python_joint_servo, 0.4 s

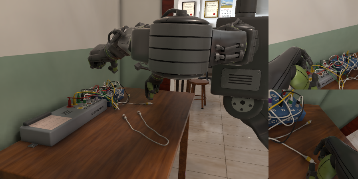R joints 92 23 -111 121 61 -104 156, 406 -117 30, 8 5 -100, 57 -82 0, 12, tips 17 27 107, 17 67 108, 6 43 74, -10 41 66, -22 39 60. L joints 93 80 -92 132 53 -30 76, 460 181 218, 28 -58 -76, -92 6 -38, 13, tips 17 -27 107, 17 -67 108, 6 -43 74, -10 -40 66, -21 -39 59. Torso joints 335. Base. Camera 33 881 333, 40 -89 -23, -91 -41 1
right.servo_j([1.608, 0.408, -1.932, 2.106, 1.070, -1.811, 2.729])
right.gripper.move(0.012)
right.move_thumb(0.017, 0.027, 0.107)
right.move_index(0.017, 0.067, 0.108)
right.move_middle(0.006, 0.043, 0.074)
right.move_ring(-0.010, 0.041, 0.066)
right.move_little(-0.022, 0.039, 0.060)
left.servo_j([1.626, 1.397, -1.601, 2.298, 0.933, -0.518, 1.321])
left.gripper.move(0.013)
left.move_thumb(0.017, -0.027, 0.107)
left.move_index(0.017, -0.067, 0.108)
left.move_middle(0.006, -0.043, 0.074)
left.move_ring(-0.010, -0.040, 0.066)
left.move_little(-0.021, -0.039, 0.059)
torso.move(0.335)
base.move(0.000, 0.000, 0.000)

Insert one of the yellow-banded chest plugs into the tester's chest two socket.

right.servo_j([1.590, 0.424, -1.945, 2.109, 1.053, -1.804, 2.741])
right.gripper.move(0.013)
right.move_index(0.017, 0.066, 0.107)
right.move_middle(0.006, 0.043, 0.075)
right.move_ring(-0.010, 0.041, 0.067)
right.move_little(-0.021, 0.039, 0.060)
left.move_little(-0.021, -0.038, 0.059)
